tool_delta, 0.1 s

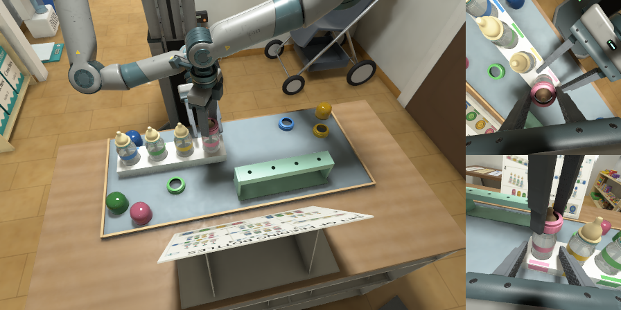R -78 677 597, 24 53 -81, -96 0 -28, 73. L -69 613 568, 0 100 0, 31 0 95, 56. Base. Camera 764, 0 80 59, 100 -1 0

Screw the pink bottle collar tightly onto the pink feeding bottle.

R500500531500500500500 L500500513500500483490 B500500500
